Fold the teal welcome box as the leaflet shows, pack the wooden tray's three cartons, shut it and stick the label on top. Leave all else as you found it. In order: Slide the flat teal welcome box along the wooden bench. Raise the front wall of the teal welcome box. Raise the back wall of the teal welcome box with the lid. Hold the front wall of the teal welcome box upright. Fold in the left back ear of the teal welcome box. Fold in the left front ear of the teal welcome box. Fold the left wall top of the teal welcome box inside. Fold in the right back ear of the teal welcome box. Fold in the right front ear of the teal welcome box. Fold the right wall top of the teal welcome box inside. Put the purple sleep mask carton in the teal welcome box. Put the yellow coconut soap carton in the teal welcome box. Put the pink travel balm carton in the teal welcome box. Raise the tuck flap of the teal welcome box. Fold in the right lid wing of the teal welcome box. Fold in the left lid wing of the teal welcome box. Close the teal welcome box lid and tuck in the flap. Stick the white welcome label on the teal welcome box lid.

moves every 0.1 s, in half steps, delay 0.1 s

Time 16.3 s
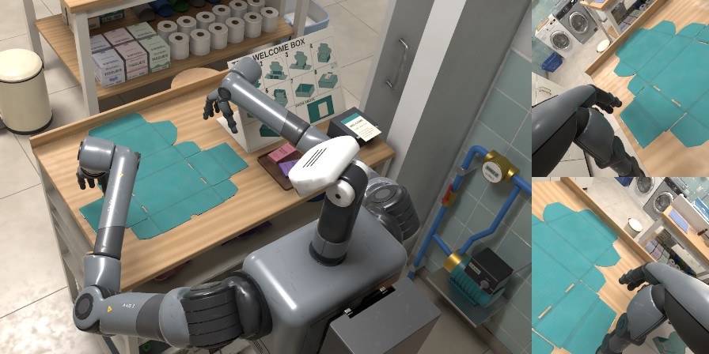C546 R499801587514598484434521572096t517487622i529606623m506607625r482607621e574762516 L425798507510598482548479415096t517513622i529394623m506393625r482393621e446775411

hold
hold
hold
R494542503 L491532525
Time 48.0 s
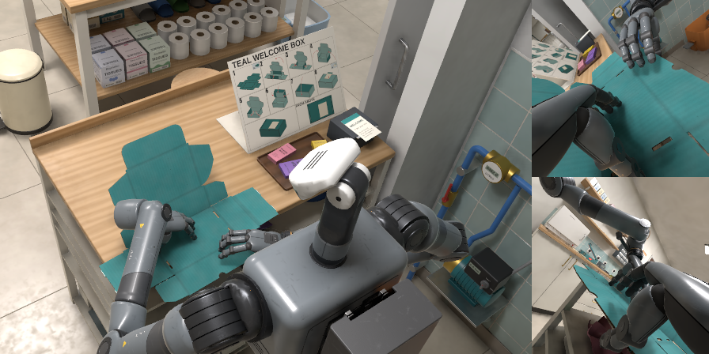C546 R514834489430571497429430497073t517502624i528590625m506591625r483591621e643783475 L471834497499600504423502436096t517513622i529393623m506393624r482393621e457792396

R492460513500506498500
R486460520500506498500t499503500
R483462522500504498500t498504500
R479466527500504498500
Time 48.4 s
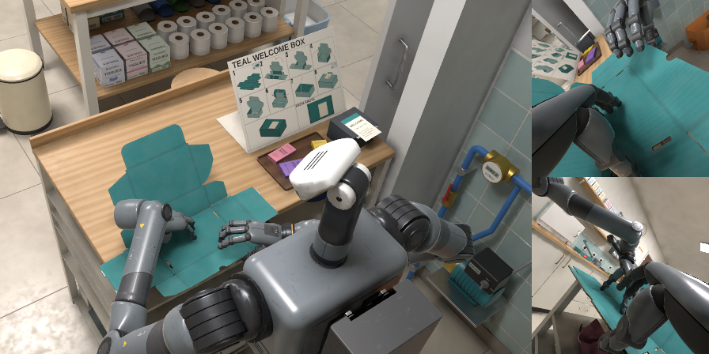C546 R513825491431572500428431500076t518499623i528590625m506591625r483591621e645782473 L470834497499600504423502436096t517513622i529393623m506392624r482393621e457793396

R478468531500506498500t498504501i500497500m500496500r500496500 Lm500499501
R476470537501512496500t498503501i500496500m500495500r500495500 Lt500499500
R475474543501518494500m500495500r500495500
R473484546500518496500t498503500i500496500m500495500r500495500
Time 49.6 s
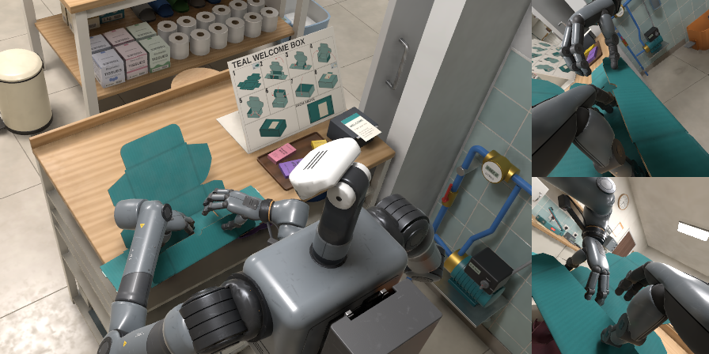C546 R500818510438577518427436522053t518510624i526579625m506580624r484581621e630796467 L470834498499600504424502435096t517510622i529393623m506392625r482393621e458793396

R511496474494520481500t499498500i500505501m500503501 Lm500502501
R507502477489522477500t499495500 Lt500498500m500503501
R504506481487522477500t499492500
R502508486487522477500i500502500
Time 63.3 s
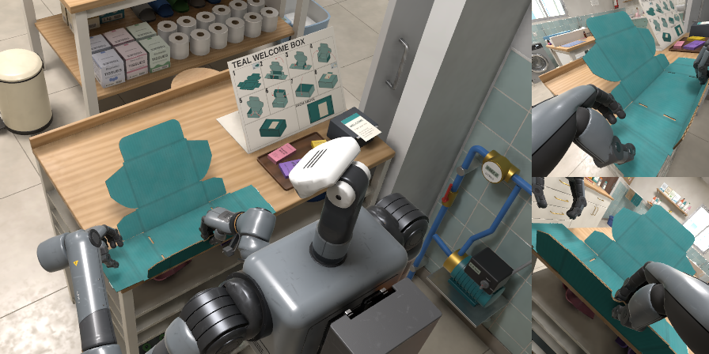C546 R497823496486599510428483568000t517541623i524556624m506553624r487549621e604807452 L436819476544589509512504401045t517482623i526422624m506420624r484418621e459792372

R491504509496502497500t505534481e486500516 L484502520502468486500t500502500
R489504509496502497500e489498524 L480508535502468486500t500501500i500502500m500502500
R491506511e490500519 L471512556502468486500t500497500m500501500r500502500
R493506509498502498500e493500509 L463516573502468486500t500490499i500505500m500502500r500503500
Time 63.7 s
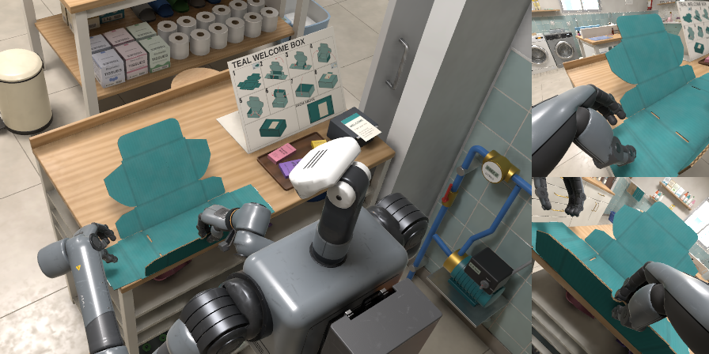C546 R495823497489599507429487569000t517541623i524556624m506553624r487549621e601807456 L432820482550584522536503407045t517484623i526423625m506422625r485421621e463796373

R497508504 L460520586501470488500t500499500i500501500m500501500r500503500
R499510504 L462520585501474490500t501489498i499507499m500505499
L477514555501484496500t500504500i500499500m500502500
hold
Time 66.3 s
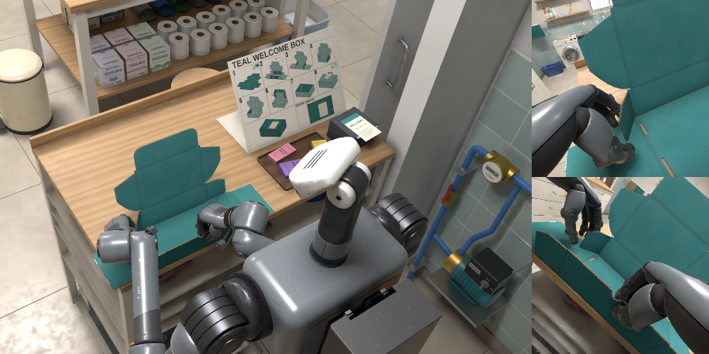C546 R495823498489599506429487569000t517541622i524556624m506553624r487550621e600807457 L448826494528593525553507416038t517480623i526424625m506427625r485428621e475803379

L551502536496504535500t503471491i499517496m500509497r500503500
L546504543497504529500t503473489i499518495m500511497r500505500
L536504546499504524500t502480491i499515496m500510498
L522504546500504518500i499511497m500509499r500503500
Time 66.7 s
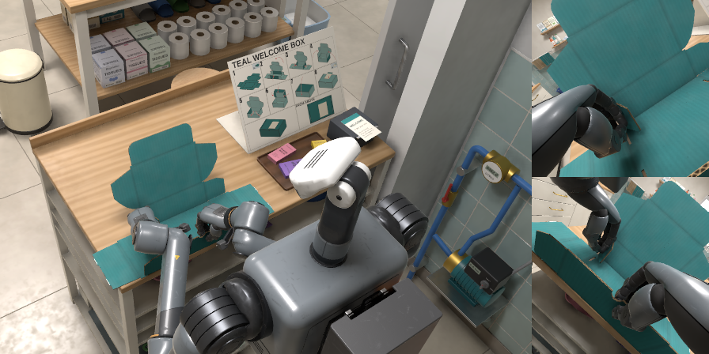C546 R495823498489599506429487569000t517541622i524556624m506553624r487550621e600807457 L457827501506597523547517414000t519451615i525441621m506437621r486432621e480805383

L510504535501504512500t501493498i499509498m500505500r500503500
L498500498500504504500t501499501i499506499m500502501
L485500462502504498500t498520508i501494503m500495503r500503500
L470500451507504495500t498520507i500495503m500495503
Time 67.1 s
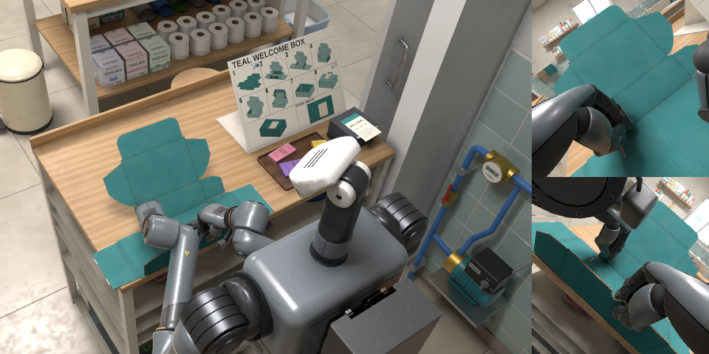C546 R495823498489599506429487569000t517541622i524556624m506553624r487550621e600807457 L458827504500597523544521412000t518451617i525442623m506443622r486436621e480805387

Rt505533482i498478489 L461502460514506496500t498516505i500496502m500496502r500502500
L456504471522512499500m500499501
L459508479529518503500t500501500i500501499r500501500
L462510483531518504500t501499501i500502500r500501500
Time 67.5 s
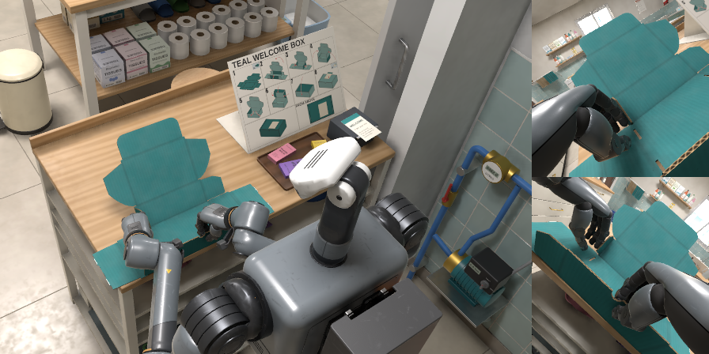C546 R495823498489599506429487569000t517541622i524556624m506553624r487550621e600807457 L451827496503594535538531413014t516468623i525437625m506438624r486438621e478803374

L464508482531518504500i500504500m500503500r500503500
L462502454524524501500t501497500i500502500m500501500
L463494426518530498500t501486496i499509497m500505498r500504500e390390411
L476492416512528497500t500497500i500502500m500501500e392366421
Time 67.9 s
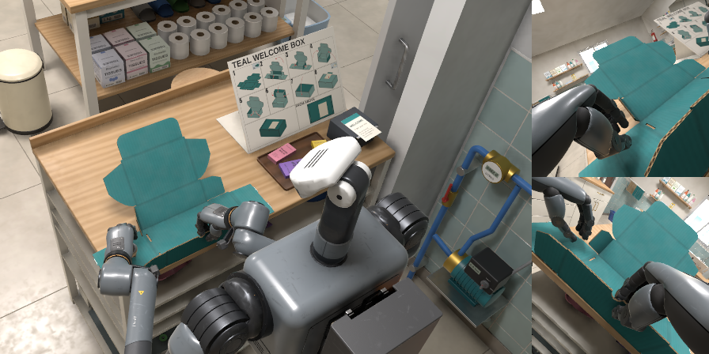C546 R495823498488599506429487569000t517541622i524556624m506553624r487550621e600807457 L443827489508585552522549416010t517466623i525441625m506440625r486441621e468795361

L492496422510524497500t501489497i499507498m500504499
L505500425508522499500t499506502i500497501m500499501
L519502423508520499500t500499500i500501500m500501500
L535506423506516497500t501489496i499507498m500503499
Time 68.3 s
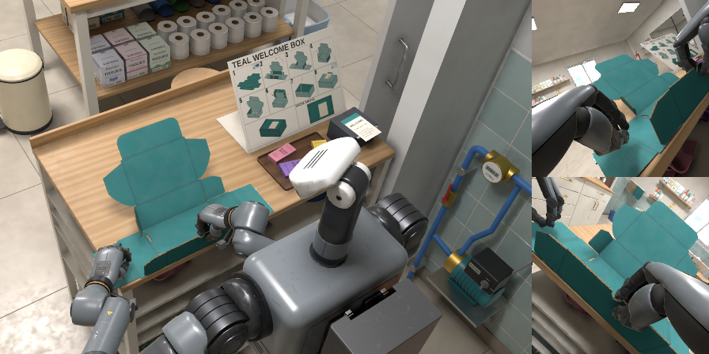C546 R495823498489599506429487569000t517541622i524556624m506553624r487550621e600807457 L442825472518581556508556417000t517460622i524444624m506442624r487443621e447764348

L552510429506514497500t500501500i500499500m500499500
L556512447504510500500t500505502i500497501m500500501
L551510486502506500500
L545506521500504500500
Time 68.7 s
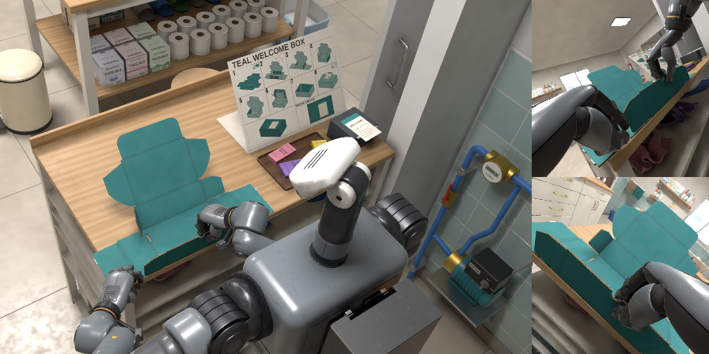C546 R495823498489599506429487569000t517541622i524556624m506553624r487550621e600807457 L453827459523579558501559419002t517461623i524444624m506443624r487443621e444750344

L539504538500504500500
L531502540
L511502543
L491502545
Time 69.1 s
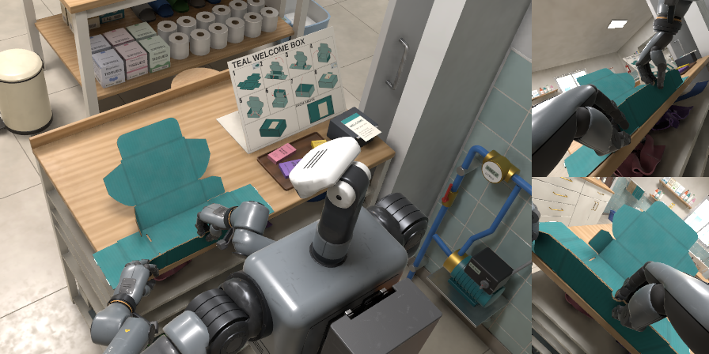C546 R495823498489599506429487569000t517541622i524556624m506553624r487550621e600807457 L460828465524578557500559419004t517464624i524443625m506443625r487443621e447759344

L480504547498502498500m500499500
L480504549
L486500550500502500500m500498500
L498498549502504500500
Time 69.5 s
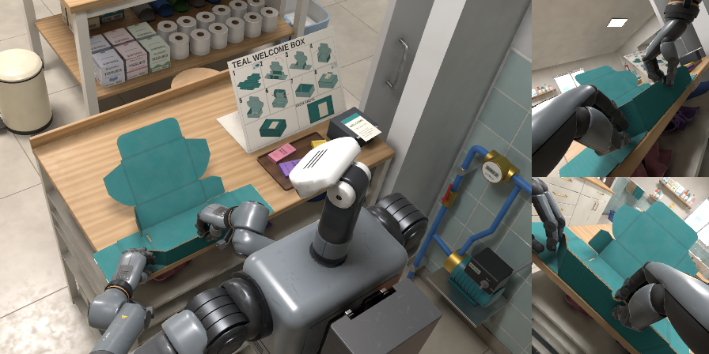C546 R495823498489599506429487569000t517541622i524556624m506553624r487550621e600807457 L457828475525579557500559419004t517464624i524443625m506444624r487443621e444763351

L514496545504506500500
L527496543504512500500m500498501
L535498538504522500500
L530500531506530497500m500501500
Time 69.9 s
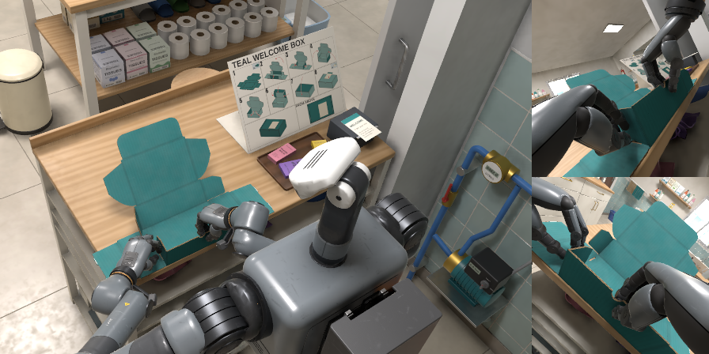C546 R495823498489599507429487569000t517541622i524556624m506553624r487550621e600807457 L461827485529577557494561421004t517464624i524445624m506442625r487443621e441766360

L521504520505534495500i500497501m500501500
L518506514503536492500i500497501
L520508514499536490500i500497501
L522510515495534489500
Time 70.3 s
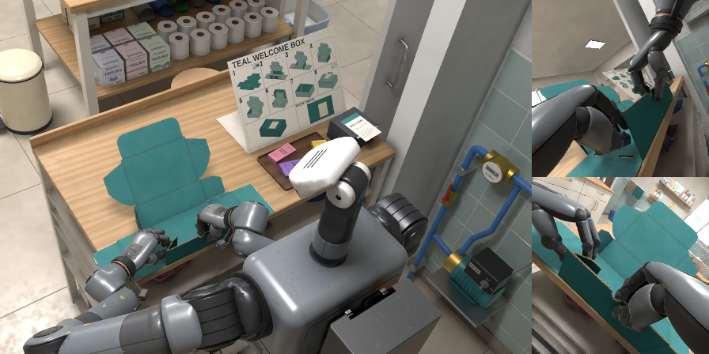C546 R495823498489599507429487569000t517541622i524556624m506553624r487550621e600807457 L466827489546573551478565427004t517464624i524443625m506443625r487443621e433757377

Rt505532482r501492496 L524510515494534487500
L518506512495526491500
L500502502498502500500i500499500
L483496492503480508500
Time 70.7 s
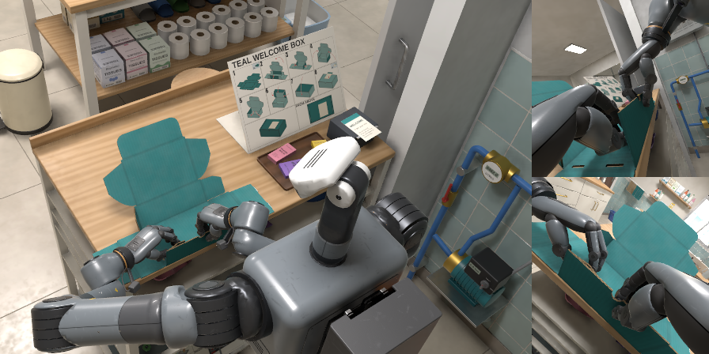C546 R495823498489599506429487569000t517541622i524556624m506553624r487549621e600807457 L470828492560571538468564430005t517464624i524442625m506443625r487443621e431756392

L476494485505470511500
L478494485505468509500i500501500e504502433
L482496488503468508500e510510434
L485496492501472506500i500502499
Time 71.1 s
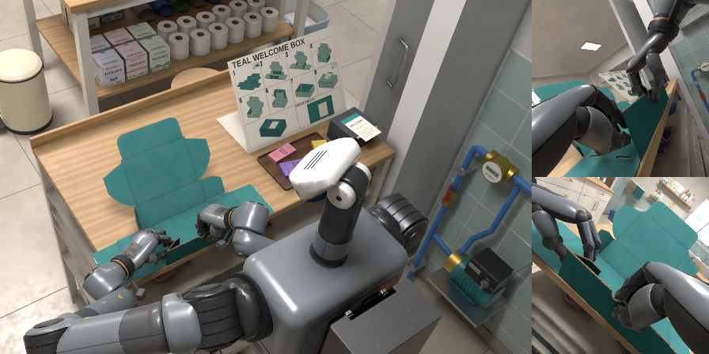C546 R495823498489599506429487569000t517541622i524556624m506553624r487549621e600808457 L465827489545573551479565427005t517464624i525441625m506443625r487443621e432756381

L491498495500484504500
L498500498500494502500
hold
Li500501500
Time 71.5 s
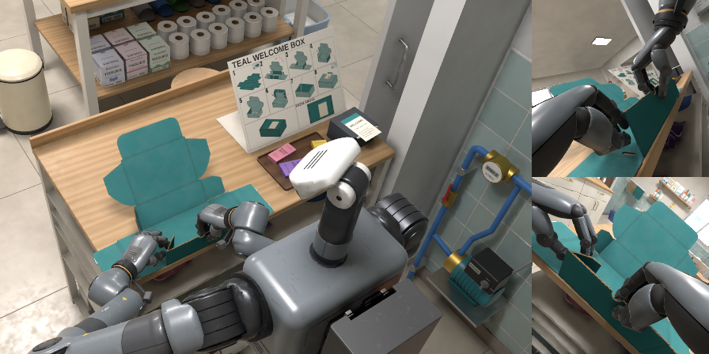C546 R495823498489599506429487569000t517541622i524556624m506553624r487549621e600808457 L464827488538574556485564425005t517464624i524442624m506443625r487443621e434758372

hold
L492500497500490500500
L485498492502476502500
R500510502 L479500478502472502500
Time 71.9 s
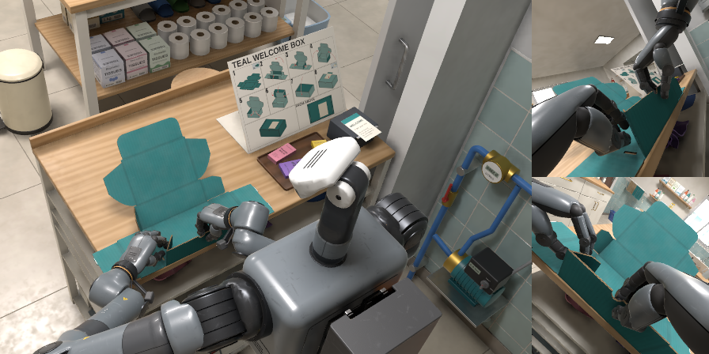C546 R495823498489599506429487569000t517541622i524556624m506553624r487549621e600808457 L463827487534574558488564424004t517464624i524443624m506443625r487443621e435759370

L476500471506478501500
L474500469508484501500
L474502469510488499500t500501500i500498500m500499500r500499500
L472504451516486500500t500507500i501493501m500493500r499493500
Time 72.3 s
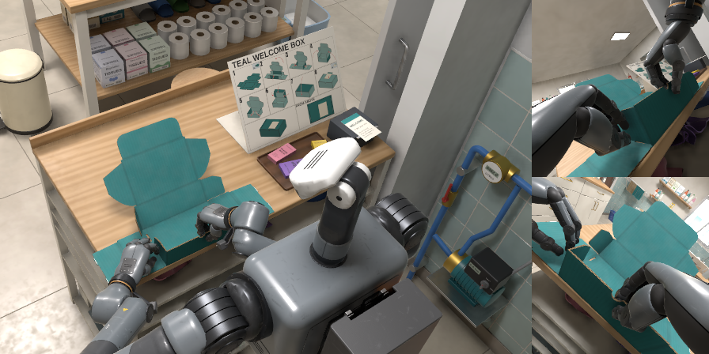C546 R495823498489599506429487569000t517541622i524556624m506553624r487549621e600808457 L458826482525572565498567426004t517464624i524443624m506443625r487443621e441764358

Rt505532483i498477488 L467506431522480501500t500501500i500498501m500499500r500499500e518484453
L475506427527478503500t500505500i500495500m500495500r500495500
L486508435529478505500t500500499i500500499m500500499r500499500
L500514448529478505500t500506500i501494500m500494500r499493500
